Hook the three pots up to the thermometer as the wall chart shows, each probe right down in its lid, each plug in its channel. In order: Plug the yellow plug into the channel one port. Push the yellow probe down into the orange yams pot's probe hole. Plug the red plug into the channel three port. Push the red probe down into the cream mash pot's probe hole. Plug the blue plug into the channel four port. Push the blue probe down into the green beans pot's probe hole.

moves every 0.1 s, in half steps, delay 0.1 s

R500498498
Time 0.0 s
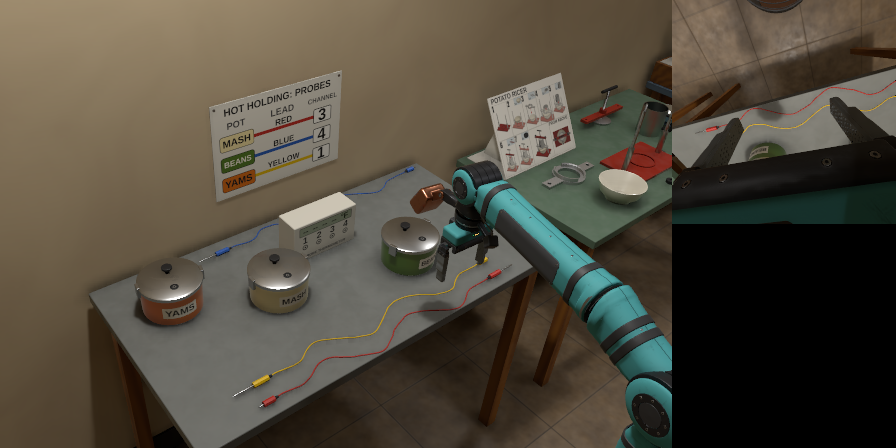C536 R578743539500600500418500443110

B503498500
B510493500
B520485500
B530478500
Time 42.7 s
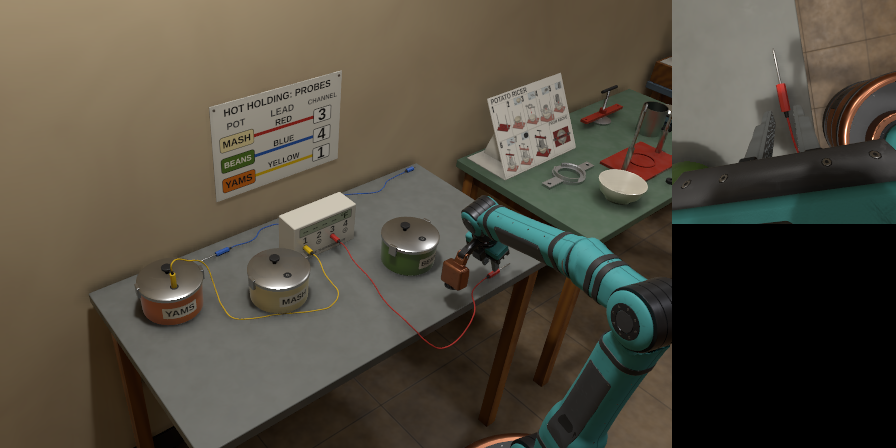C536 R618796608531591527565500424025

R518546512
R516538510
R511526507
R507518504
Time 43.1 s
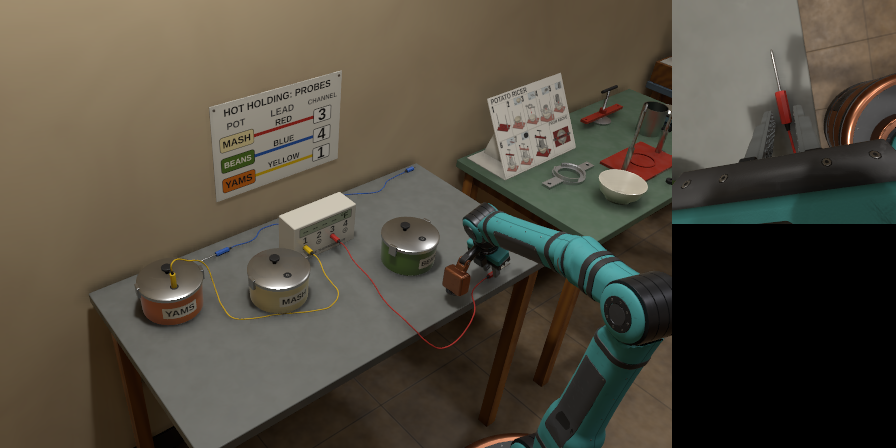C536 R620804611531591526564500423025

hold
R502504500
hold
R500498500500500500475
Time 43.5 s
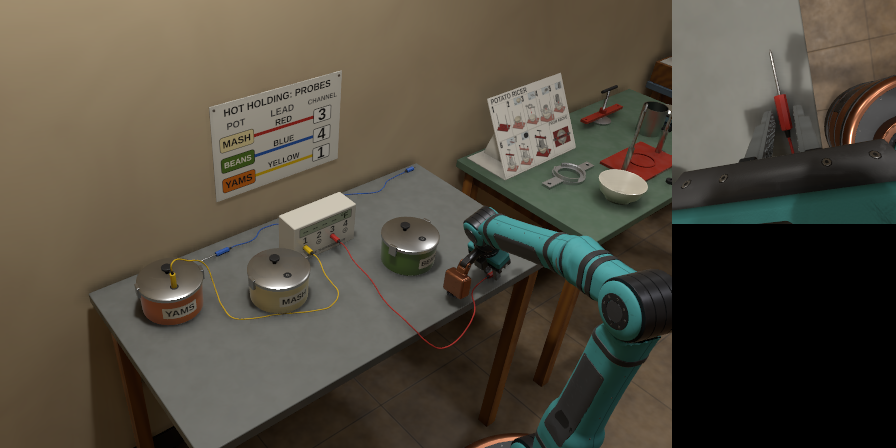C536 R621806612531591527564500424025

R500498498
hold
hold
R500496498
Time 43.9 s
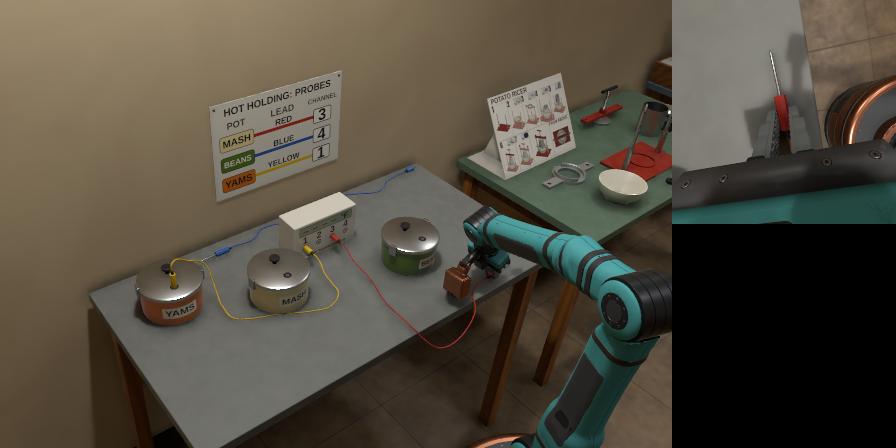C536 R621806612531591527564500424014

R500490498
R500480498
R496460493
R488440489
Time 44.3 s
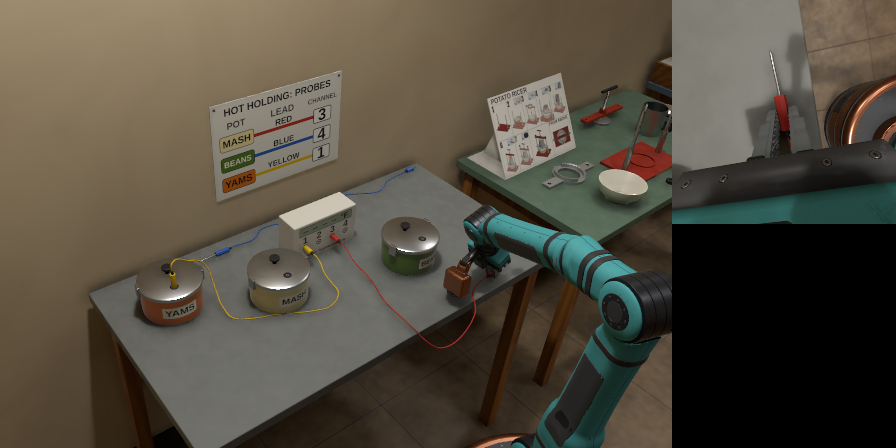C536 R621804612531591526564500424014

R481422483
R478416479
R480426479
R483444484
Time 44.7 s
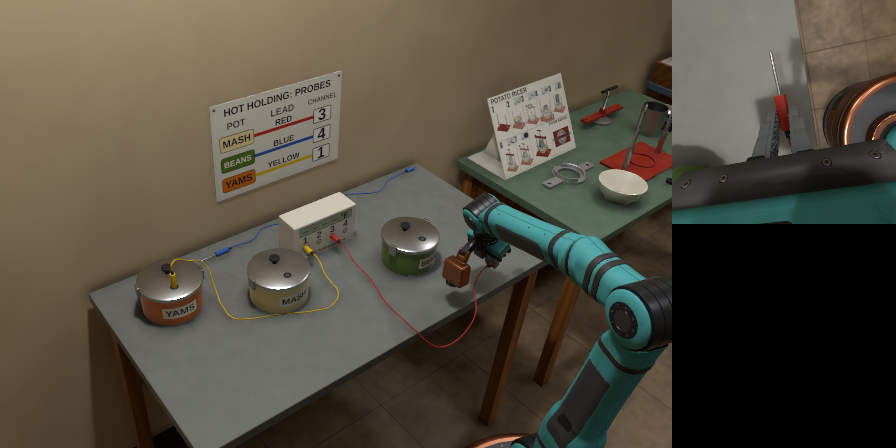C536 R618793609531591527565500424014

R490468491
R495482495
hold
hold
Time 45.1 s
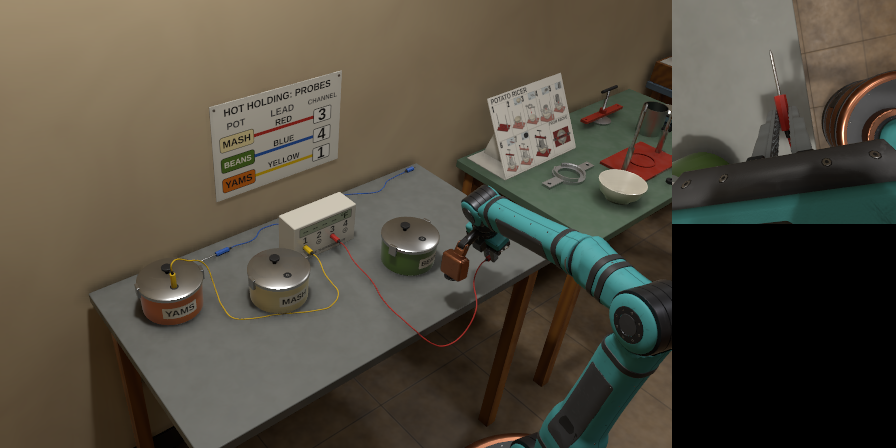C536 R616787608531591526564500424014

hold
hold
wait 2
R495492497500502502500
R485484494497504505500
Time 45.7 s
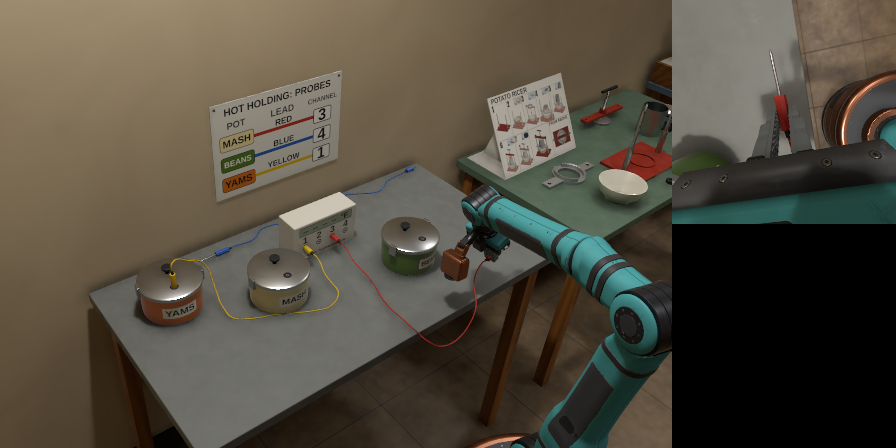C536 R616787607531591526564500423014

R465468490495506513500
R448452486493508521500
R427430479491512531500
R409416475489514537500
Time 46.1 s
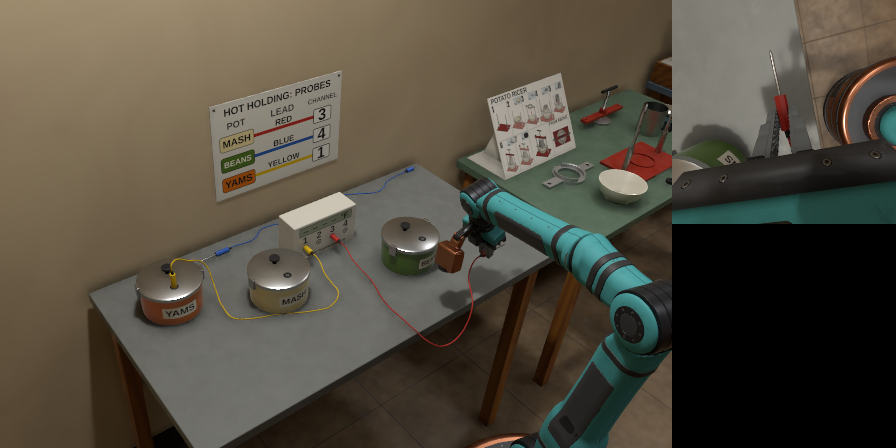C536 R610782606525594523561503421014

R396410472488518542500
R384414469488518544500
R374428467487518546500
R366442467487518546500
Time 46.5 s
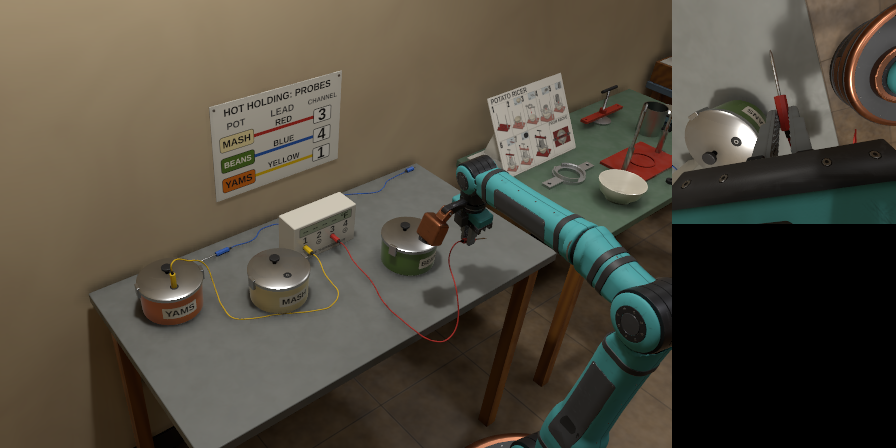C536 R593768602505599515552511415014

R358462465485518548500
R352476464485518548500
R347488462485518548500
R345492462487520548500
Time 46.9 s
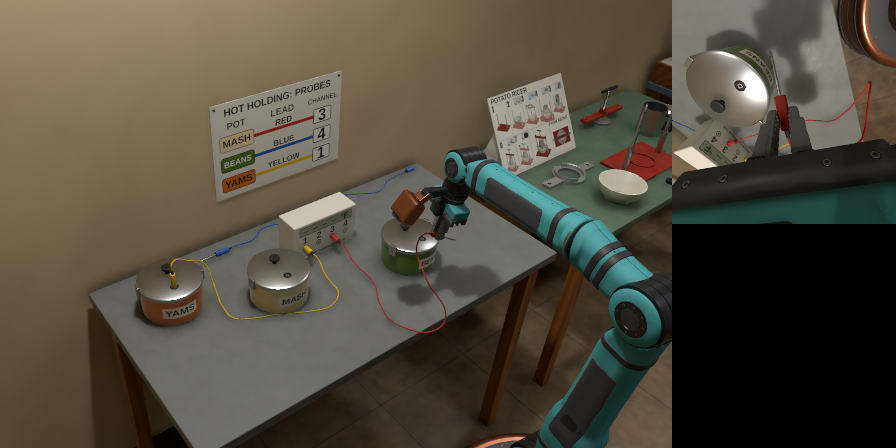C536 R570762596481598508539515409014

R345494462487520548500
R345494462487520548500
R345492462487518548500
R345492462487518548500
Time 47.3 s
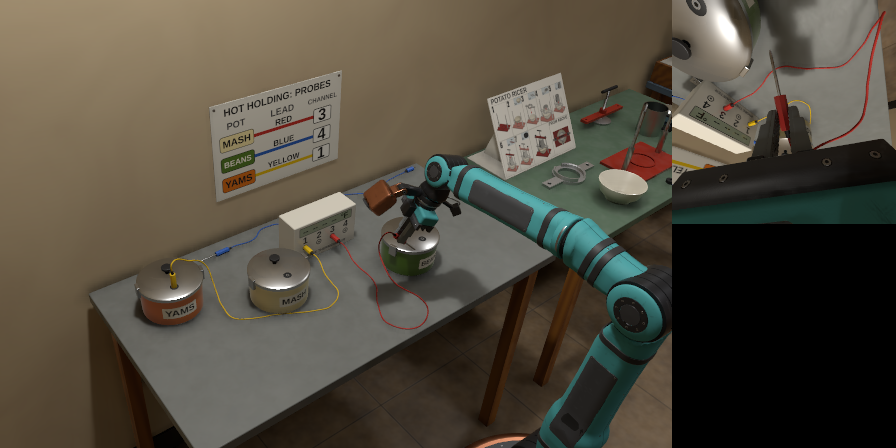C536 R545762591457590505524517404014

R347492462487518548500
R346492464487520548500
R346490464487520548500
R348490465487520548500
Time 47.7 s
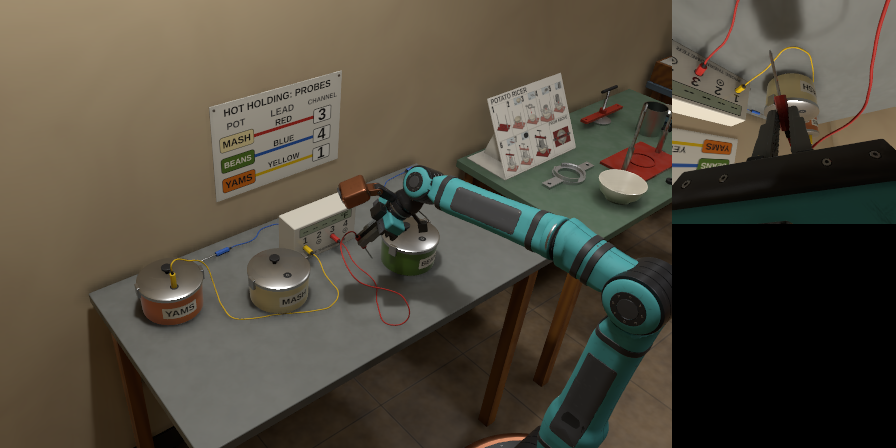C536 R520761585436577504510514401014

R348490465487520548500
R352490465487518546500
R364490468488518544500
R377494473489516540500
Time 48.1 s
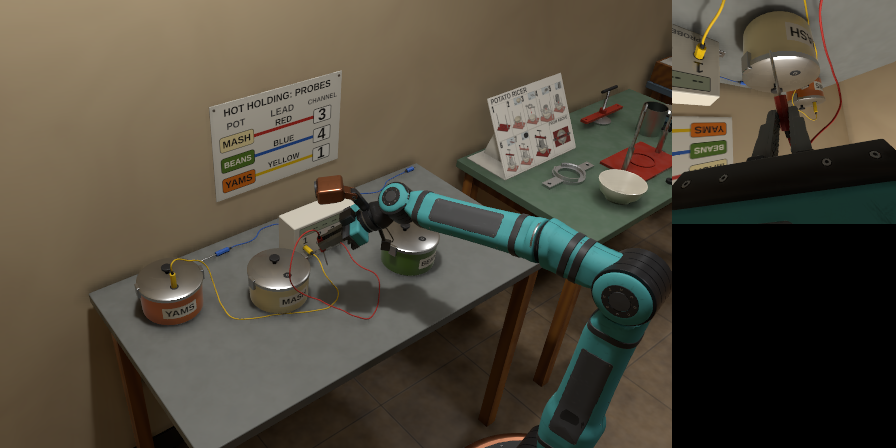C536 R492759579418556507495506400014

R403496477492514533500
R428500483494512525500
R457504490496508516500
R479506495498504510500
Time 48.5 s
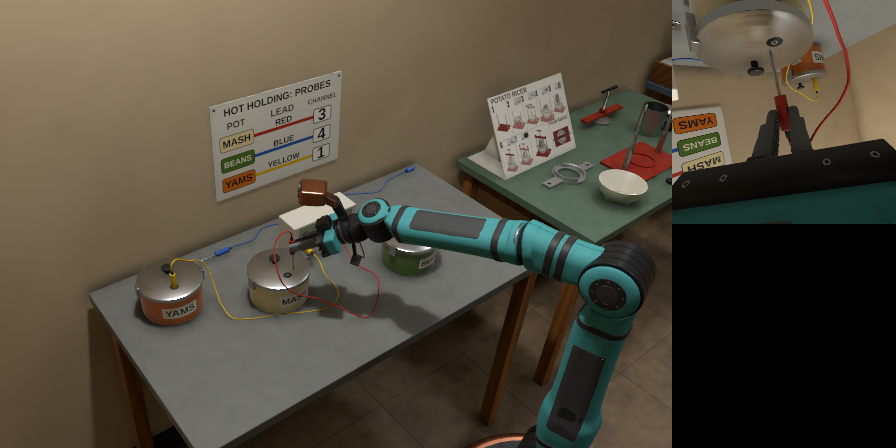C536 R479759576411544511488501401014

hold
hold
hold
hold
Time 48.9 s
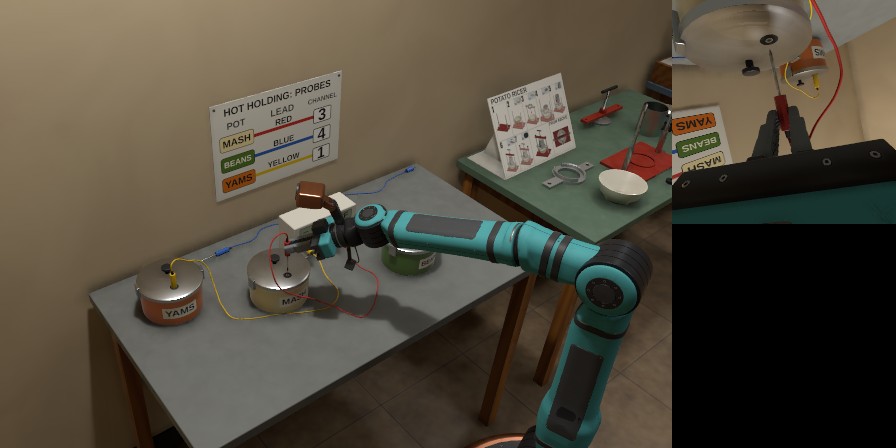C536 R477760576410541512487500401014

hold
R502502499
R503508497
R503514497
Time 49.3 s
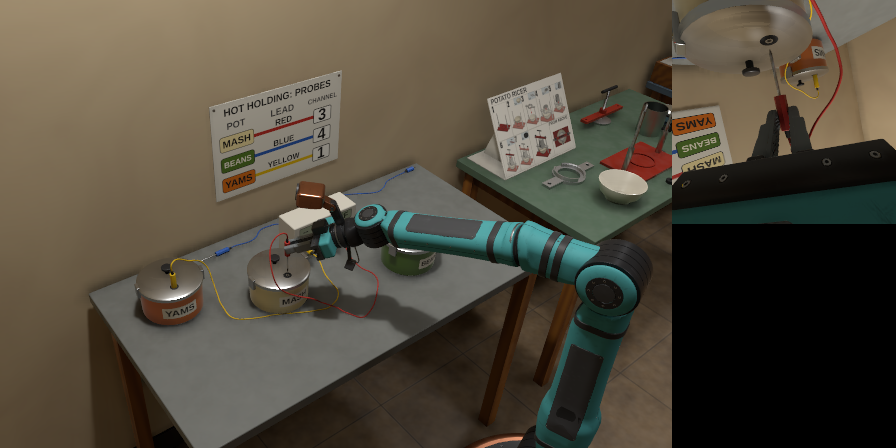C536 R477761576410541512487500401014

R503516497500500502500
R502520499
R502526499
R502536499
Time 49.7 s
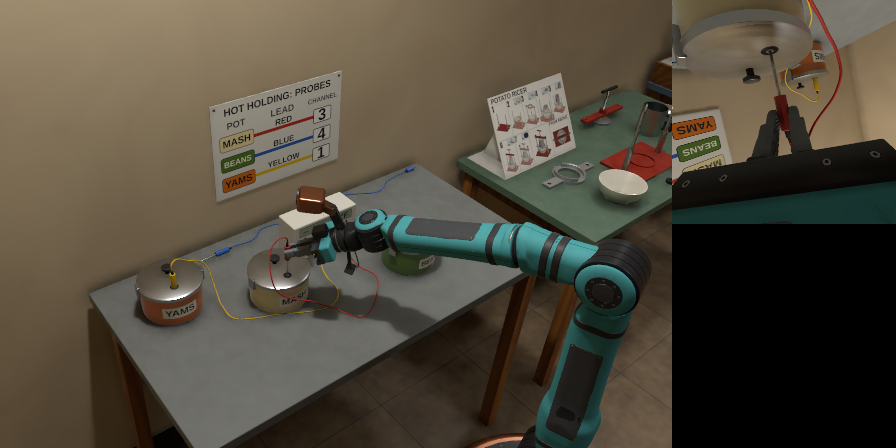C536 R477764576409541512487500401014

R502544499
R502548499
R502550499
R502548500499500498500
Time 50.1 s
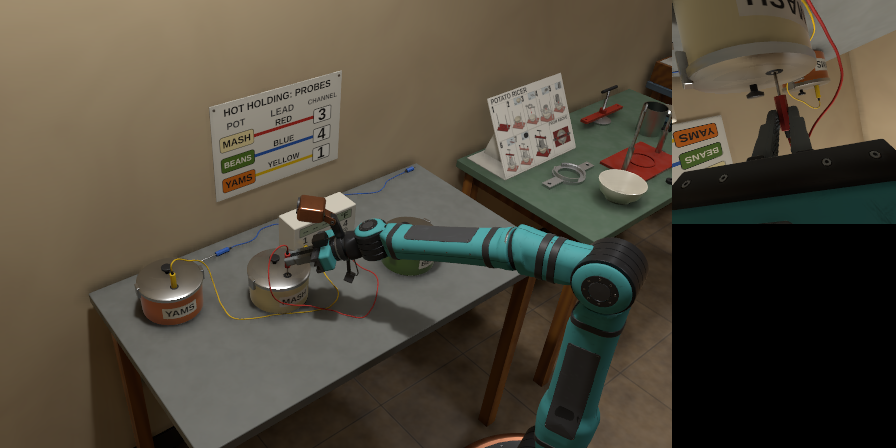C536 R477770576409540512487500401014

R502546500
R502536500
R502528499
R502510499
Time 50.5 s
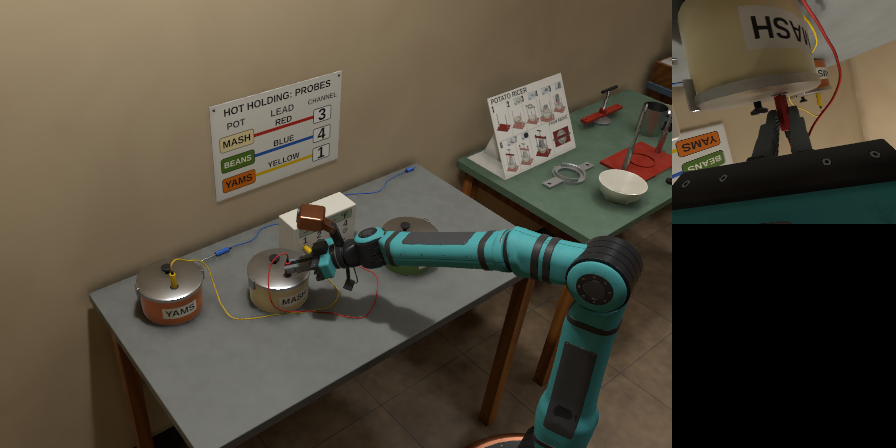C536 R477776576409540511487500401014

R502498499
R502496499
hold
hold
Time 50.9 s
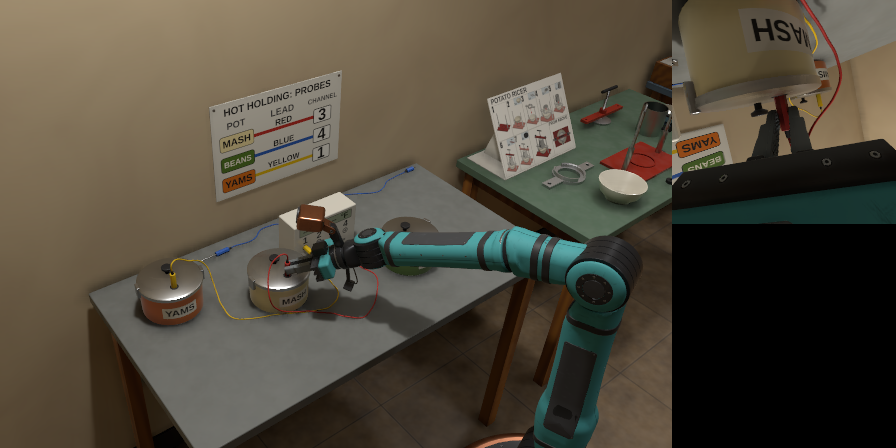C536 R477776576409541512487500401014

hold
R502496499500500500519
hold
hold
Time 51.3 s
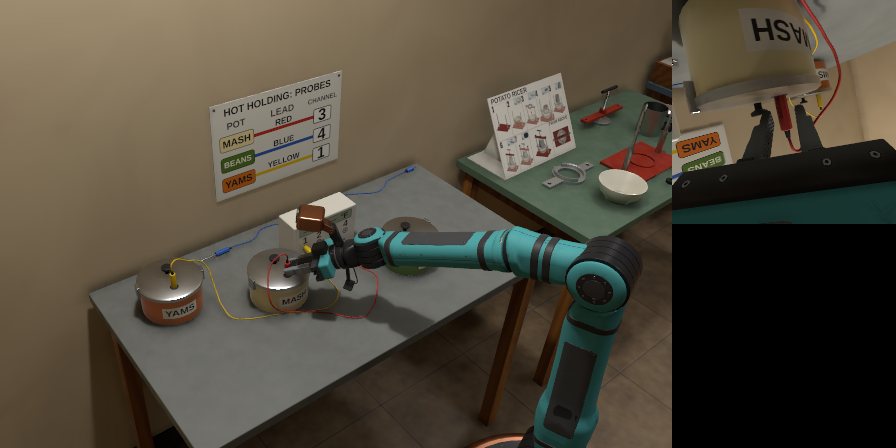C536 R477776576409541512487500401033

hold
R504496499
R509494498
R517488498500500500504
R531480501498502500500
R543468508498506500505
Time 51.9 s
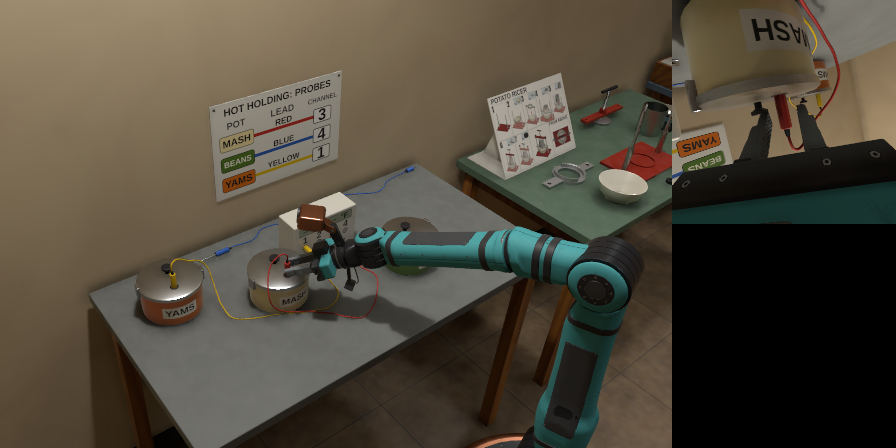C536 R478776575410541512487500401034

R557452521494512499500
R563438539490520498500
R565434564486528497500
R564434585482534496504
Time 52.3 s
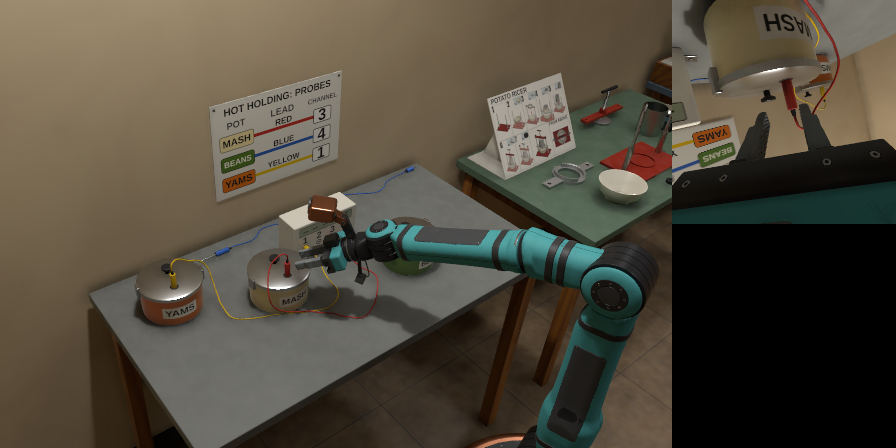C536 R485770578411542515482497402039

R562448605481540495500
R563460619481542495500
R565478628479544495500
R567490635479544495504
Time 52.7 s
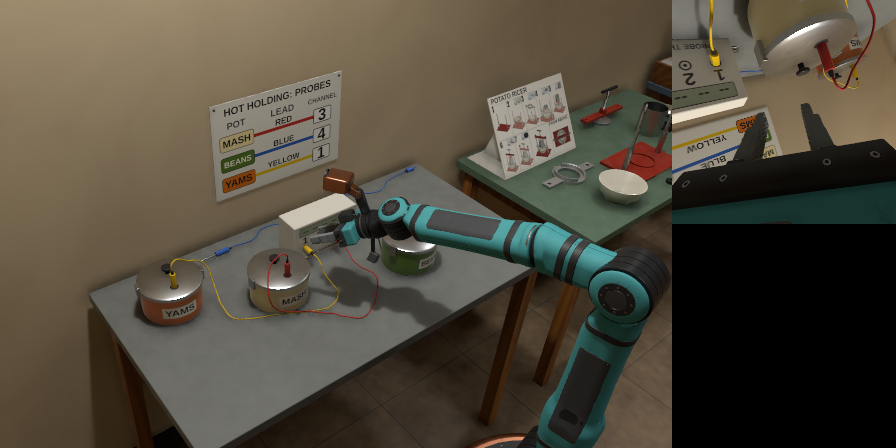C536 R496761594416547528462487408043

R569498635479546495500
R569502635479546495500
R569502635481546495500
R569502635479546493503
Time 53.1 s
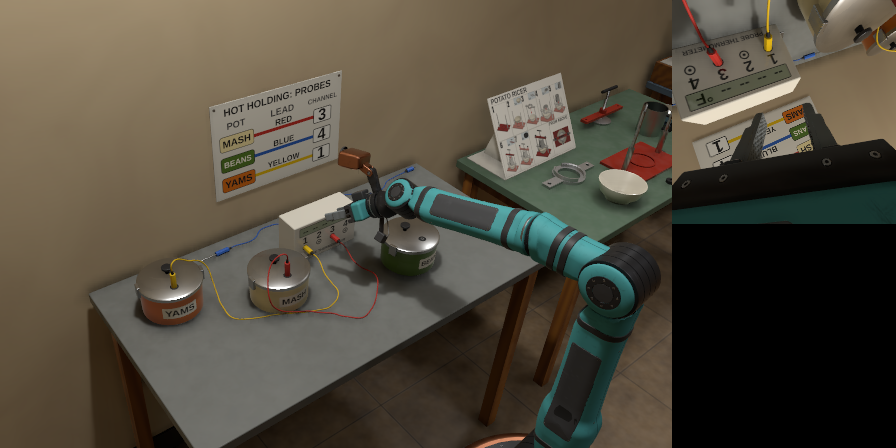C536 R506760616426553541441477423047

R571502638479546493500
R571502636479544493500
R572502634479544495500
R572502634479544495504
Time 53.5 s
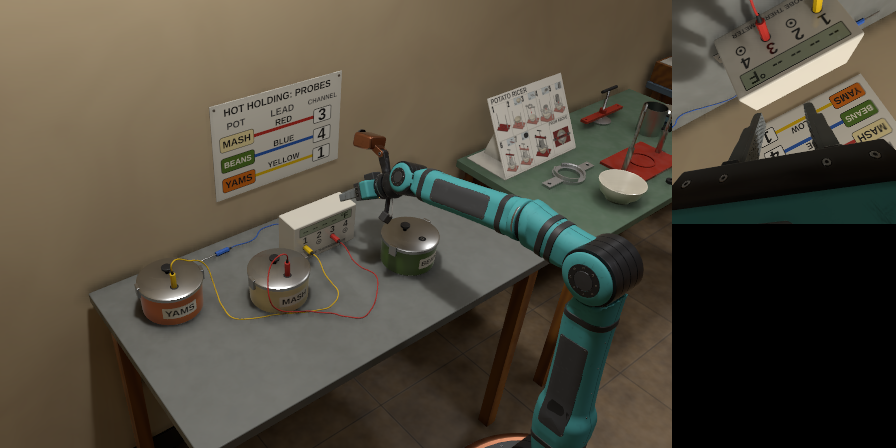C536 R518760638439561551423471443050

R572502634479546493500
R572504634479546493500
R572504632479546493500
R572504630479546493504
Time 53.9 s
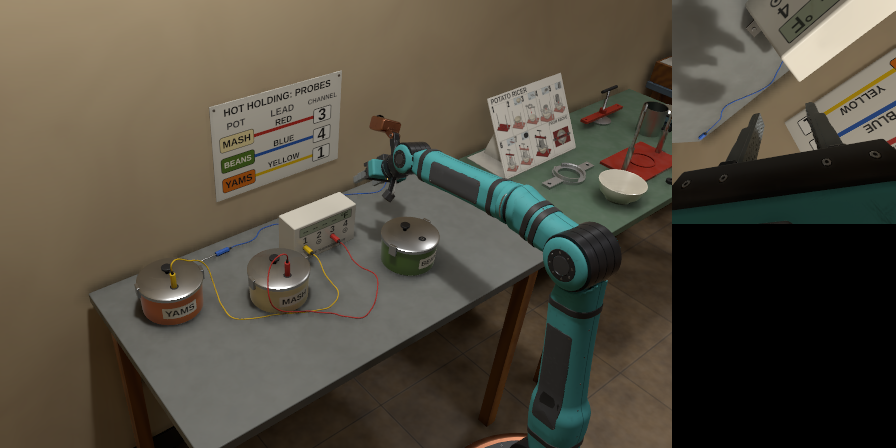C536 R531761662456571556410467471054

R570502629479544493500
R570502629479544493500
R570502629479544493500
R570504629479544493504
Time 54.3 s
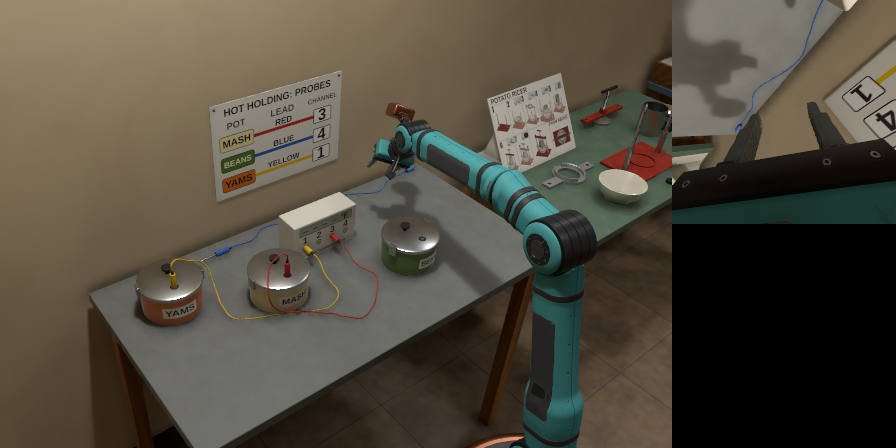C536 R541761681470578556405468495058

R569504627479544495500
R569506627479544495500
R568512623479544495500
R565524618479544493504
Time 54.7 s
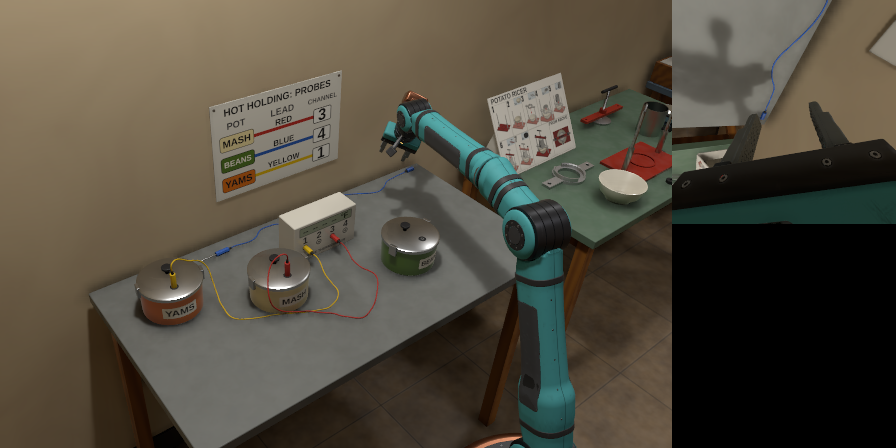C536 R554762705488586550407472525062

R561542609479544493500
R556560601479544493500
R554578595479544493500
R551590588479544493500
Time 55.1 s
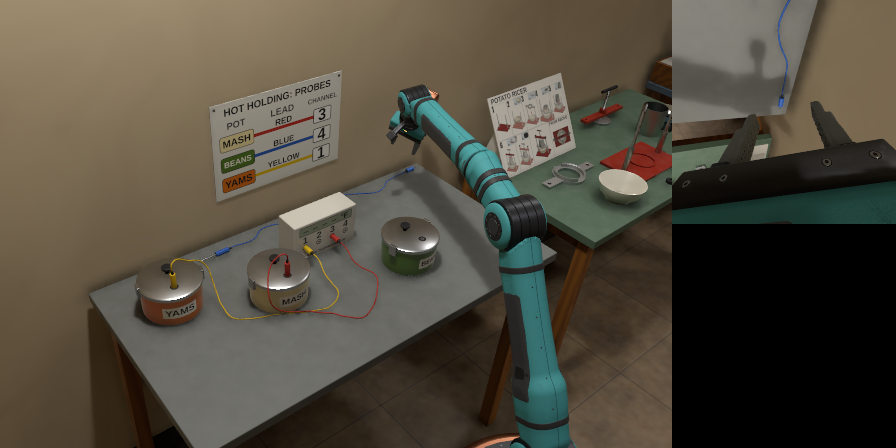C536 R563768721500591541415478548066

R545596580479540493500
R541592571481536495503
R535582560484528496500
R527566543488522497500
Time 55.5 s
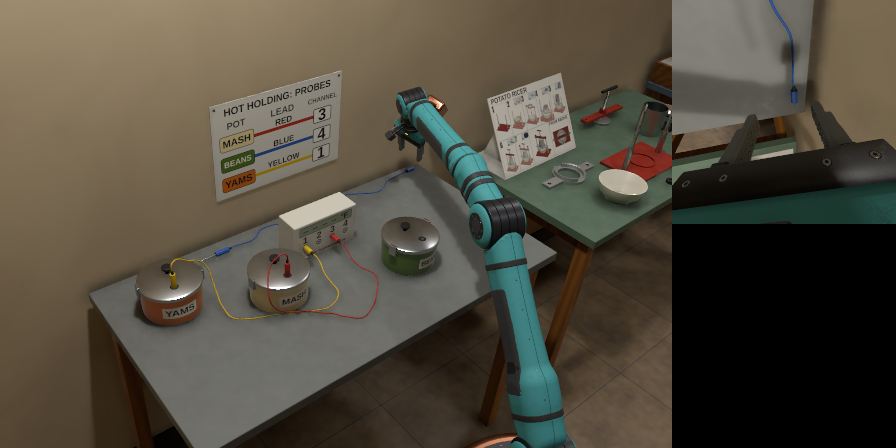C536 R571783735511595528428488568068

R518544527493514496500
R511528515
hold
hold
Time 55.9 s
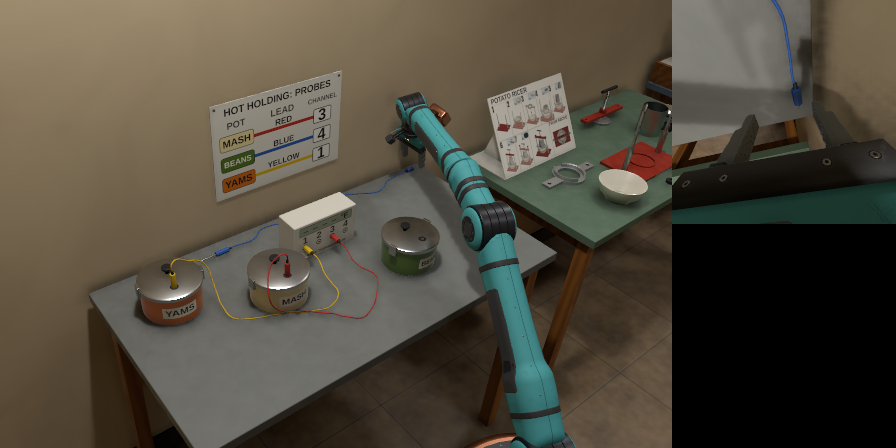C536 R575793741515596522435493576069

hold
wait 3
R499496496
R497496495
hold
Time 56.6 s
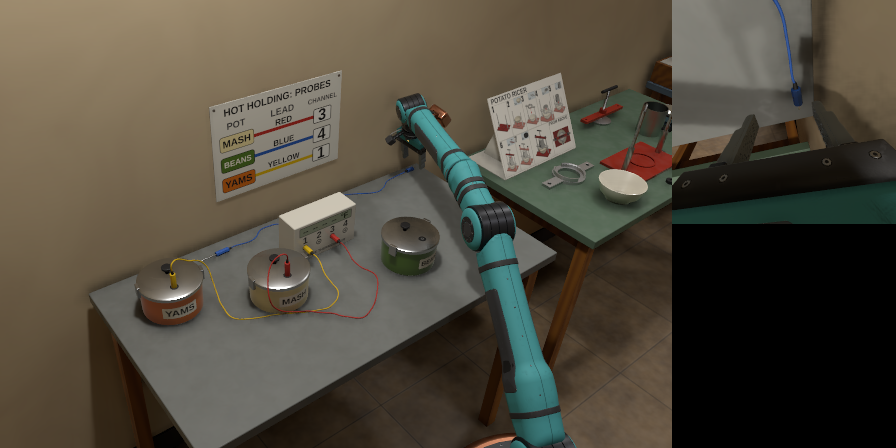C536 R575794742516596522435493576069

hold
hold
R502508500500500500497
R503520503500500500496
R506538508
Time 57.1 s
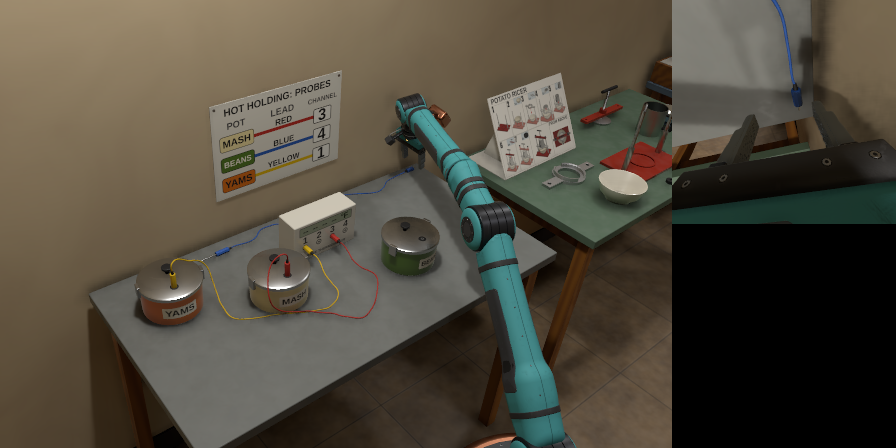C536 R574794742515596522435493576065

R506548508
R506548508502502500500
R504540507
R505528505
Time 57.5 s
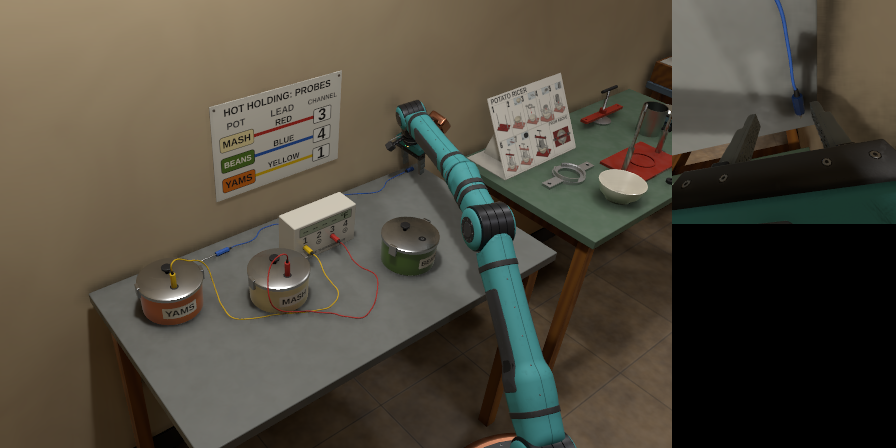C536 R575801743516596522436493576065

R503518503
hold
hold
hold
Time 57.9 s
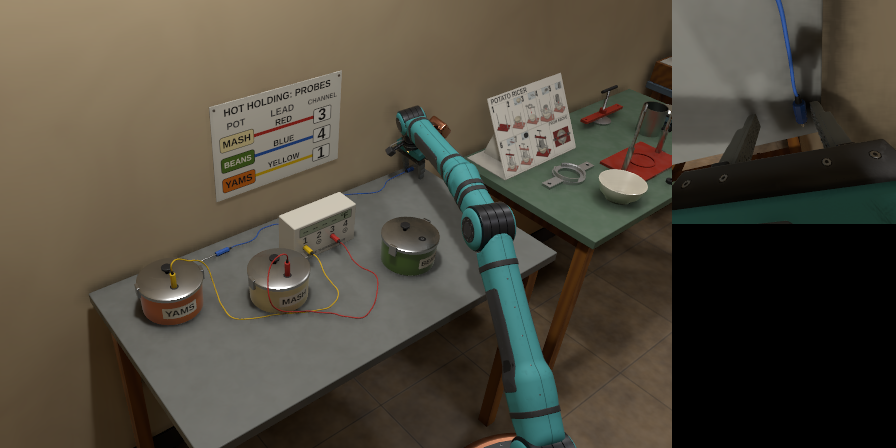C536 R576806744516596522436493577065

R499496498500500500460
R499496498500500500460
R499498498500500500460
R500496498500500500465
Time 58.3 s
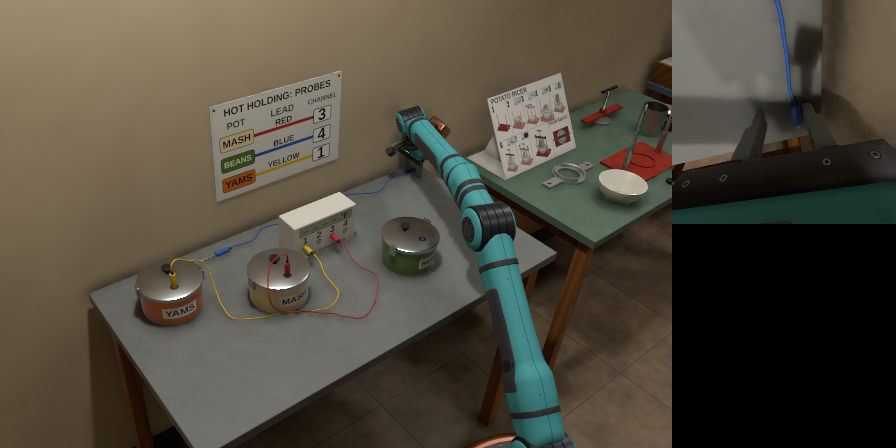C536 R576806744515596522436493577036

hold
hold
hold
R499488496
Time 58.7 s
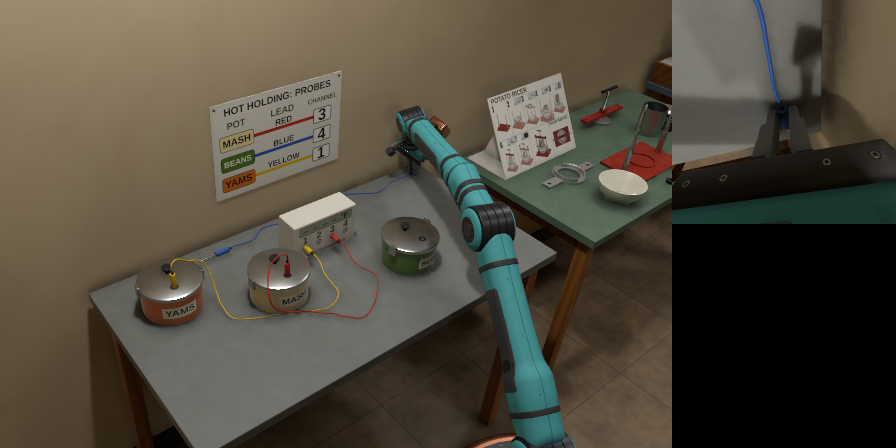C536 R576806744515596522436493577014

R499478494
R497456487
R495438476
R492420465
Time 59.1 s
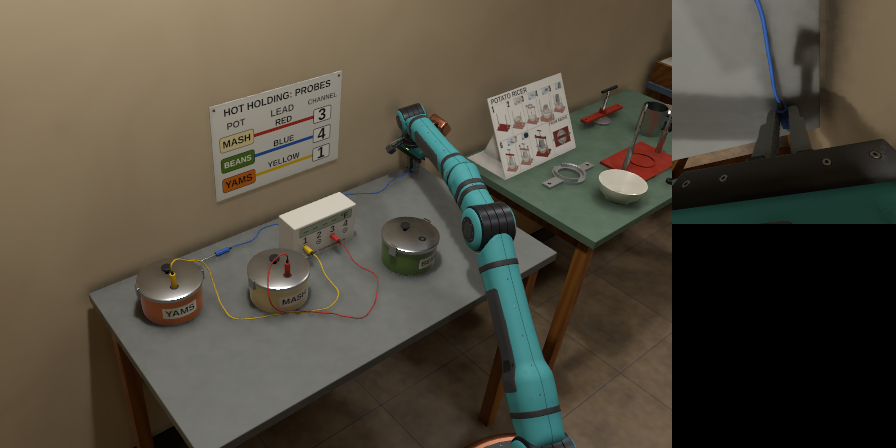C536 R576802743515596522436493577014

R491416459
R493426461
R495442470
R498466481
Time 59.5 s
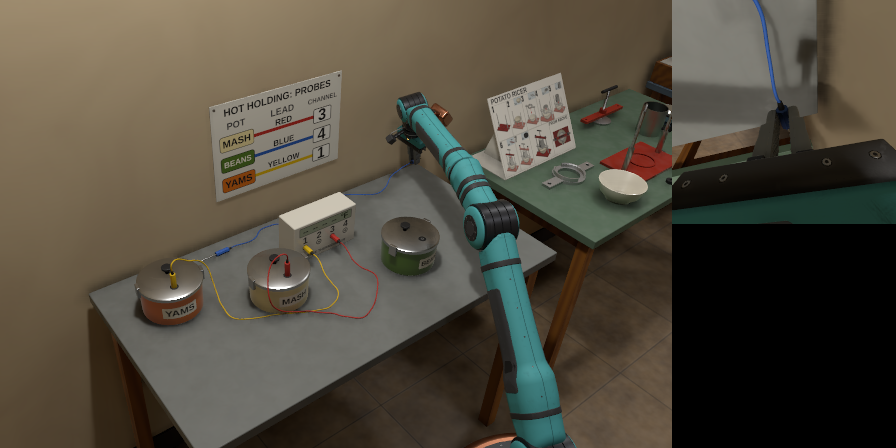C536 R575790738515596522436493577014

R498482489
hold
hold
hold
R494488490500498500500
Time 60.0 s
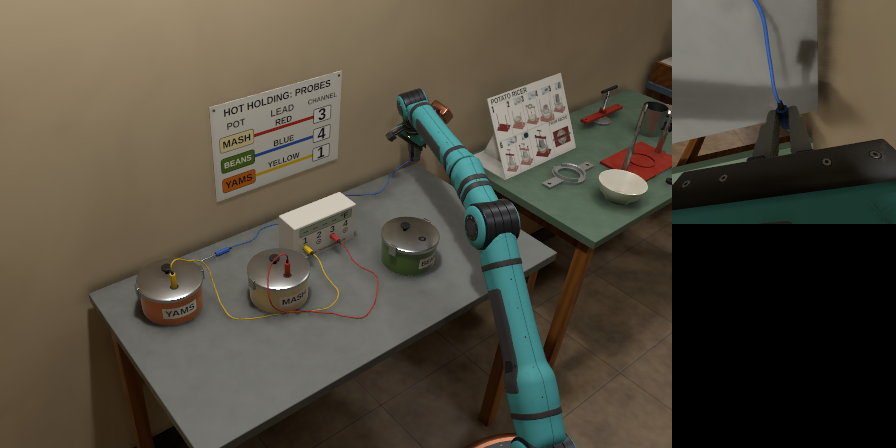C536 R574787736515596522436493577014

R487478485500496500500
R474458469500492500500
R461440456500488500500
R447416438500482500500
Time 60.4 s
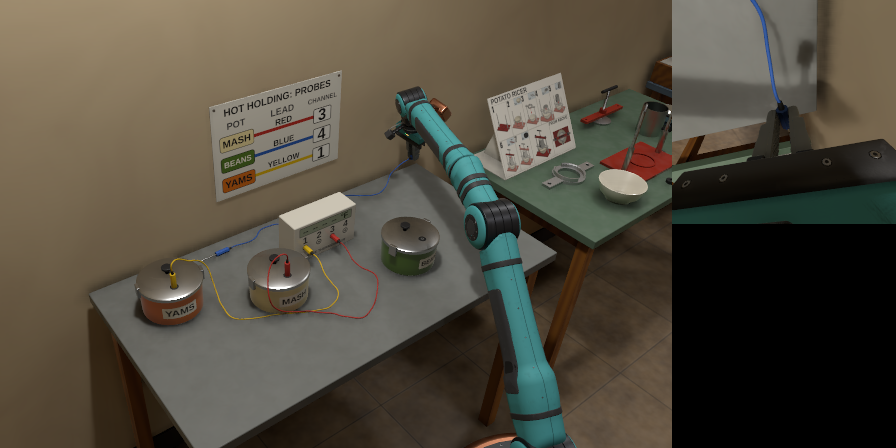C536 R572784734515596522434493575014

R433398425500478500500
R425384415500476500500
R420380410500474498500
R419378407500474498500
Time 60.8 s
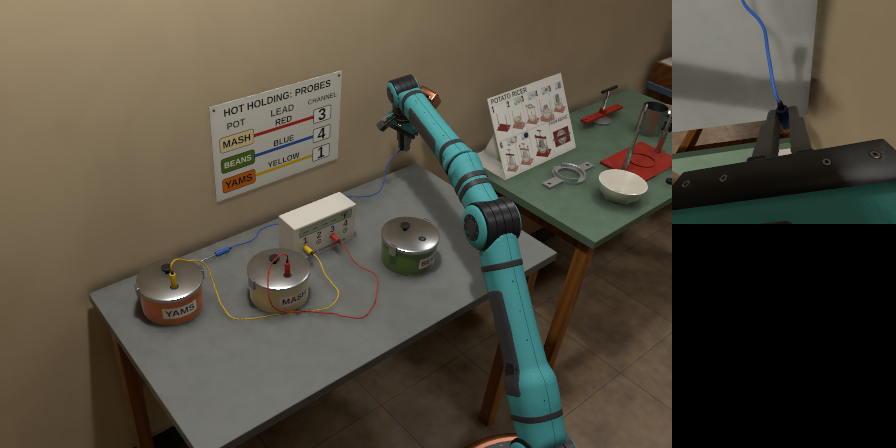C536 R561768722512596524425493566014

R419378407499474498500
R419376407498474500500
R419376407498474500500
R419376407500474500500
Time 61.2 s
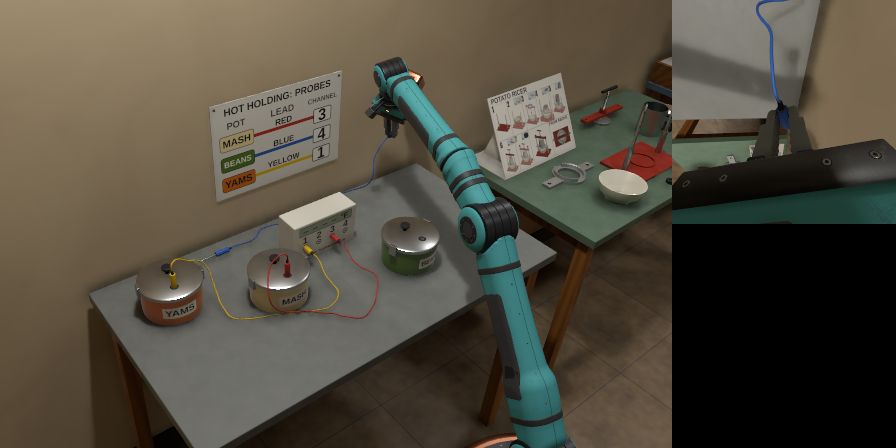C536 R548748708510596525416494554014

R417376407500474500500
R417380407500474500500
R416386404498474500500
R413402400498474500500
